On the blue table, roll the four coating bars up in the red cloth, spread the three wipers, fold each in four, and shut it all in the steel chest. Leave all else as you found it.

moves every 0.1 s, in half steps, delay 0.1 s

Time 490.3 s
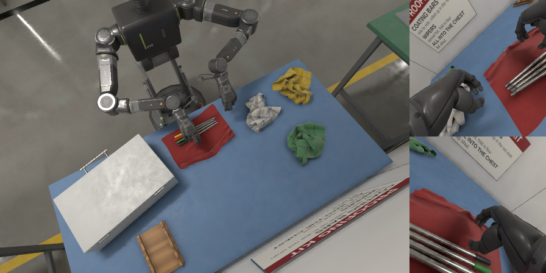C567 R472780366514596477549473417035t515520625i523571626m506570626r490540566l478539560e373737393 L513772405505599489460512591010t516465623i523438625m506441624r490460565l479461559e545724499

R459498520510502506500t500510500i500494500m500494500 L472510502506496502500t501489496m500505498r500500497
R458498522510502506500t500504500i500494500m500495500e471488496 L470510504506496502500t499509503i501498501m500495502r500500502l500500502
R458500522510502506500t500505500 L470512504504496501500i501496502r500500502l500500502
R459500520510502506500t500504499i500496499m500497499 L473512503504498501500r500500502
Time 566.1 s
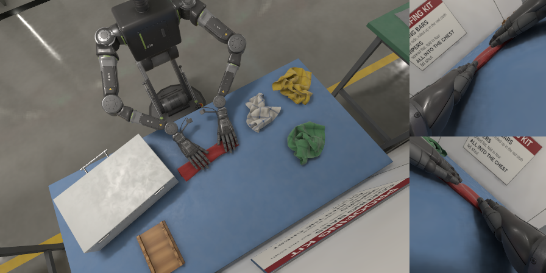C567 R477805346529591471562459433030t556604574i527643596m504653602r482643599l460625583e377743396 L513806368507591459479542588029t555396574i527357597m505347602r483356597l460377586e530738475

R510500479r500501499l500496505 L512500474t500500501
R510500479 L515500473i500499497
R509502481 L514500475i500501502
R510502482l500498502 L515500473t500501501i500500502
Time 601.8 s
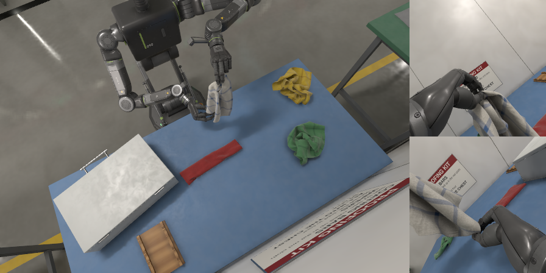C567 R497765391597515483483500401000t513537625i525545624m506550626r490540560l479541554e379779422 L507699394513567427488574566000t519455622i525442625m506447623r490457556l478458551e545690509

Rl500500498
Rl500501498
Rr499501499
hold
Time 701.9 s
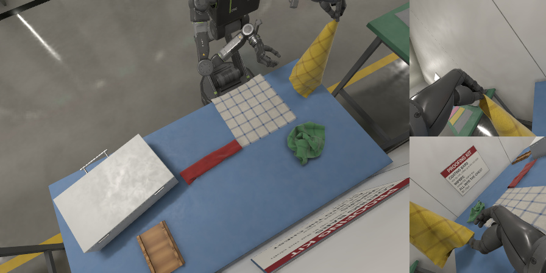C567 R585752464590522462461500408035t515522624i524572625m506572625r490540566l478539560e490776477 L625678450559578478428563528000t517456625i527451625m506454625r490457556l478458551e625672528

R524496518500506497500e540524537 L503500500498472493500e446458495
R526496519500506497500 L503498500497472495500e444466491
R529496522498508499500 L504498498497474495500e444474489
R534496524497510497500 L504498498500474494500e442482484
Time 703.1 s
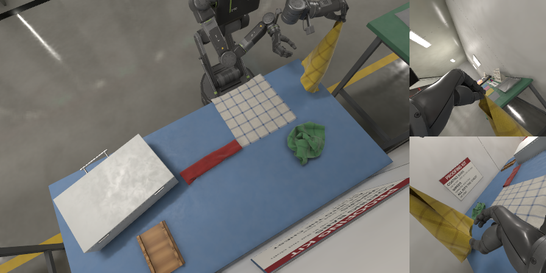C567 R606750476580518443442500419036t515522624i524572625m506572625r490540566l478539560e522773488 L630679449570570515432572486000t517456625i527451625m506454625r490457556l478458551e592668516

R500498503500500500500 L499494504500498500500
hold
L499498502500500500500
hold
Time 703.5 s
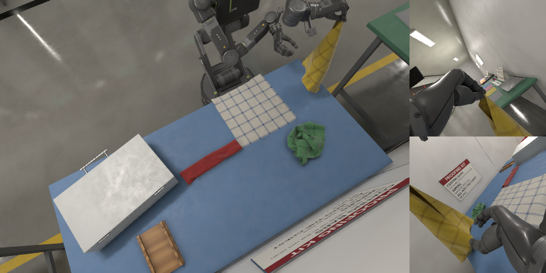C567 R607750477580518443442500419036t515522624i524572625m506572625r490540566l478539560e523773488 L630679449570569516432572485000t517456625i527451625m506454625r490457556l478458551e591669515

hold
L497498503
hold
hold
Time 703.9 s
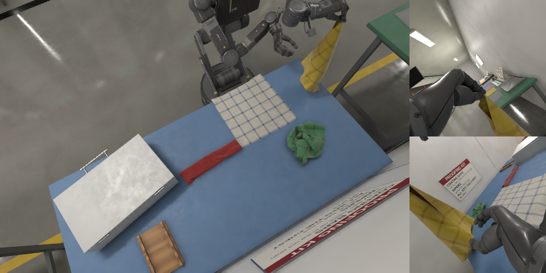C567 R607750477580518443442500419036t515522624i524572625m506572625r490540566l478539560e523773488 L630679449570569516432572485000t517456625i527451625m506454625r490457556l478458551e592669516

hold
hold
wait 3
R503504487498502499500i500499500m500499500
R509508474498504496500t500504500i500498500m500498500r500500499l500500499
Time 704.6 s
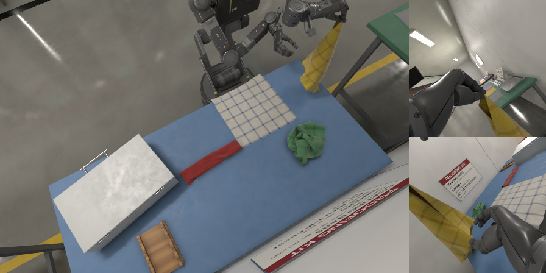C567 R607751477580518443442500419036t515522624i524572625m506572625r490540566l478539560e522773488 L630679449570569516432572485000t517456625i527451625m506454625r490457556l478458551e592668516

R512512465497504495500t500501500i500499500m500499500r500501500e499488483
R511510469497504495500r500500501e502478473
R506506481t500498500r500500501l501500500e503482479
hold
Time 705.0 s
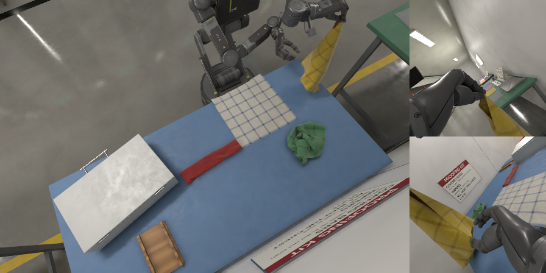C567 R609753470579514440439500421033t515523624i523571625m506571625r490540566l478539559e522770484 L630679449570569516432572485000t517456625i527451625m506454625r490457556l478458551e592669516

R499498502
hold
hold
hold
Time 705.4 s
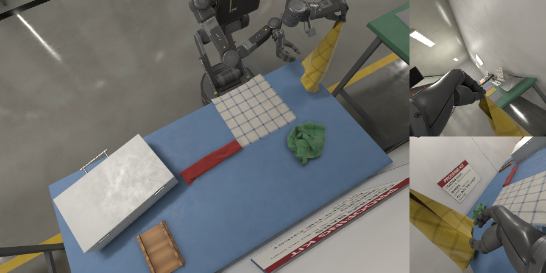C567 R609753469579514440439500421034t515522624i523571625m506571625r490540567l479539559e522770484 L630679449570569516432572485000t517456625i527451625m506454625r490457556l478458551e592668516

hold
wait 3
R487500497
R477502490
R471504485
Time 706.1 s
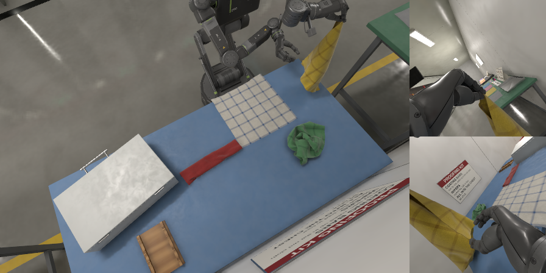C567 R607754468579514440439500421034t515522624i523571625m506571625r490540567l479539559e520771483 L630679449570569516432572485000t517456625i527451625m506454625r490457556l478458551e592669516

R471504485e470514495
R469504487e468524507
R471504488e467528514
R482502493e478520510
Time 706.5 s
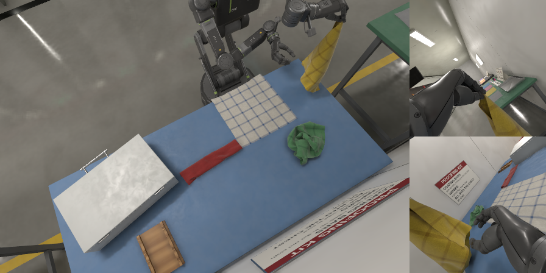C567 R601755465579514440439500421034t515522624i523571625m506571625r490540567l479539559e513775484 L629679449570569516432572485000t517456625i527451625m506454625r490457556l478458551e592669516

hold
R499498502
hold
hold
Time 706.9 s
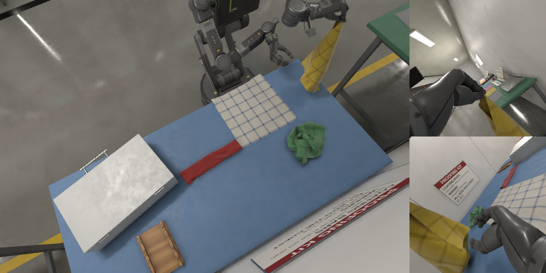C567 R600755465579514440439500421034t515522624i523571625m506571625r490540567l479539559e512776484 L630679449570569516432572485000t517456625i527451625m506454625r490457556l478458551e592669516

hold
R513514491498502499500e503508515
R527528478497504497500e505516525
R533536471495504496500
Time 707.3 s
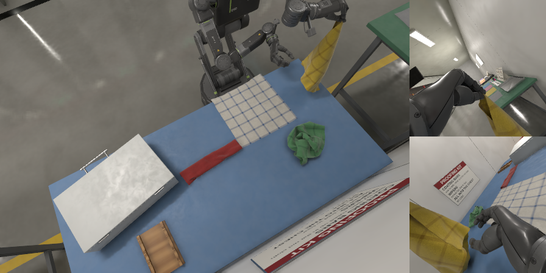C567 R603758462578513439438500421034t515522624i523571625m506571625r490540567l479539559e513777487 L629679449570569516432572485000t517456625i527451625m506454625r490457556l478458551e592668516

R533536471495502493500e513494500
R532536469495502493500e517480486
R530532471495502496500e521474481
R526520473497504497500e523476483
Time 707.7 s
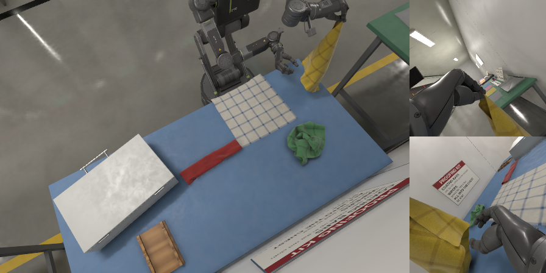C567 R610765456577507437436500423034t515522624i523571625m506571625r490540567l479539559e516775486 L630679449570569516432572485000t517456625i527451625m506454625r490457556l478458551e592668516

R521506476e522480487
R517498477500502497500e517488496
R517496477497504497500e516494506
R515498479497504497500e515502516
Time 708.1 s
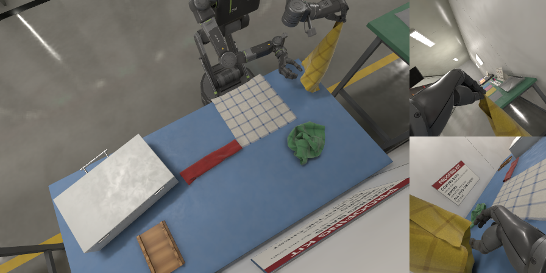C567 R614766450576505435435500424034t515522624i523571625m506571625r490540567l479539559e520772485 L630679449570569516432572485000t517456625i527451625m506454625r490457556l478458551e592669516

R517498480e514506520
R517498493e514504520
R515498507
R514498515
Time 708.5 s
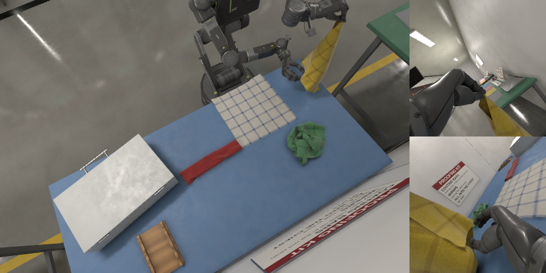C567 R618766448575504434434500425034t515522624i523571625m506571625r490540567l479539559e523773488 L630679449570569516432572485000t517456625i527451625m506454625r490457556l478458551e592668516

R515498516
R517498514
R517498514e519502521
R515498516e517504523
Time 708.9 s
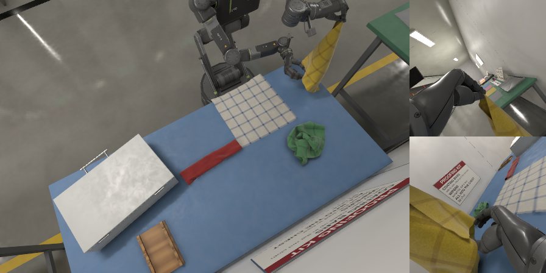C567 R621766451575504434434500425034t515522624i523571625m506571625r490540567l479539559e527772491 L630679449570569516432572485000t517456625i527451625m506454625r490457556l478458551e592668516

R514496515
R509488511
R503480505e508488494
R497474503e506486484
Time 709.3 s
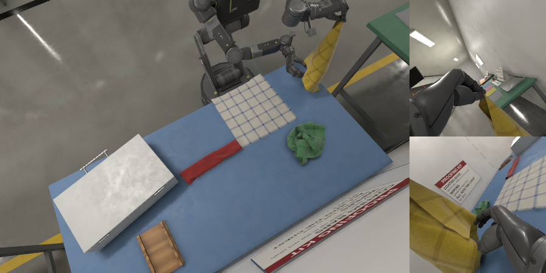C567 R623765453575504434434500425034t515522624i523571625m506571625r490540567l479539559e529772493 L630679449570569516432572485000t517456625i527451625m506454625r490457556l478458551e592668516

R497474503502502501500e504484483
R497476503e506486484
R500476503e505484485
R499484502
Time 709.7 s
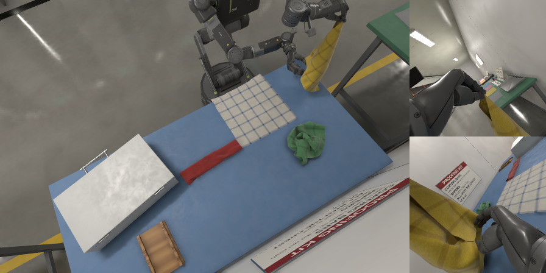C567 R623760453574505433433500426034t515522624i523571625m506571625r490540567l479539559e530769490 L630679449570569516432572485000t517456625i527451625m506454625r490457556l478458551e592669516

hold
hold
hold
hold
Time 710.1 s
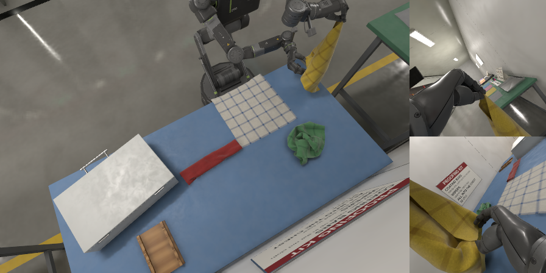C567 R623759453574505433433500426034t515522624i523571625m506571625r490540567l479539559e530768489 L630679449570569516432572485000t517456625i527451625m506454625r490457556l478458551e592668516

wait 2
Rm500499500
R500498503t500503500i500499500m500498500r500500499
R503498505t501512498i500494499m500494498r500500498l500500499e504490493
R502498507t502522495i499489498m500490497r500500497l500500497e505486488
R500496506t503526491i499486496m499487495r500500497e503486487
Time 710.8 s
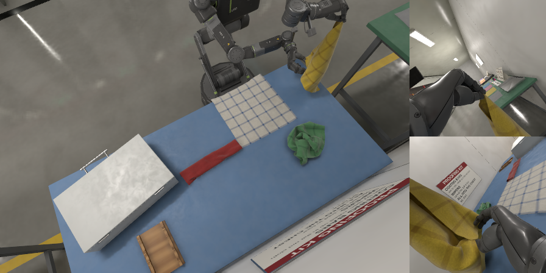C567 R624759454574505433433500425016t516534622i523565624m506565624r490540565l479539558e531767488 L630679449570569516432572485000t517456625i527451625m506454625r490457556l478458551e592669516

Rt502520493i499489497m499489497r500500497l501500497e502490491
R500496503i499492498m500493498r500500497
R499498504t500509497m500495499r500500497l501501498
R500498506t500510496i499491498m500494499r500500497l500500498
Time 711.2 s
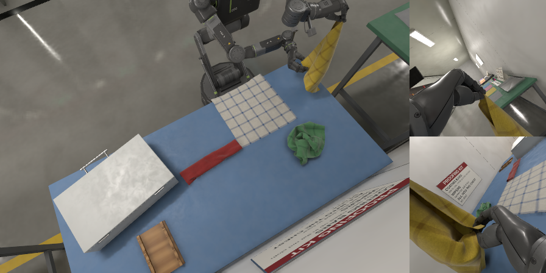C567 R624759454574505433433500426000t517546619i523559623m506556622r490540561l479540555e531765487 L630679449570569516432572485000t517456625i527451625m506454625r490457556l478458551e592668516

R500498506t501511495i499490497m500493498l500500498
R500496506t501512495i499489497m500493498r500501497l500500498
Ri498489496m500493497l500501498
R499498504t501514494i498488496
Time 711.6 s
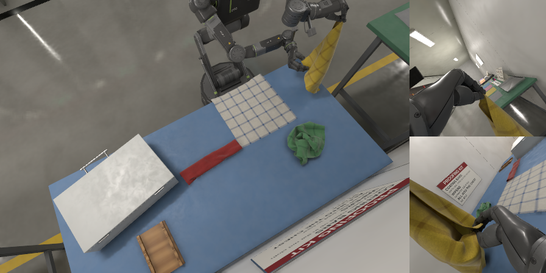C567 R624759455574505433433500425000t518546620i523558624m506553622r490541558l479540552e532765488 L630679449570569516432572485000t517456625i527451625m506454625r490457556l478458551e592668516

Rm499493497r499501499l500501499
R500498503t501515494i498487496l500501499
R500498503r500501499
Rt501516493i498486495m500493497r500501499
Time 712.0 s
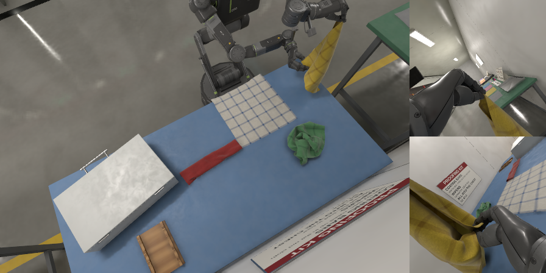C567 R625759455574505433433500425000t518546621i523558625m505551622r490542557l478542551e532765488 L630679449570569516432572485000t517456625i527451625m506454625r490457556l478458551e592668516

hold
Rt501516492i497485494m500496499r500501499
R494496500502498501500
R484496497502494504500i497485495e480500477
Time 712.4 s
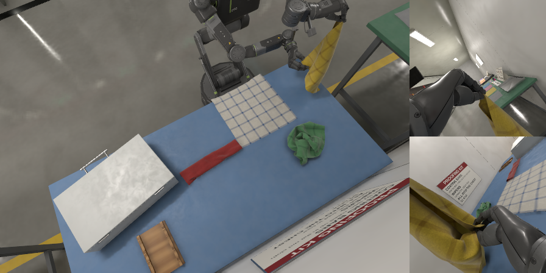C567 R624759456575505434434500425000t517548620i524558625m505546620r490543556l478542551e532765488 L630679449570569516432572485000t517456625i527451625m506454625r490457556l478458551e592668516

R471494494503490505500e466496460
R465494491505488507500e459490449
R465494491505488507500t502516492i496485494m500497498e457492455
R467496490505488507500
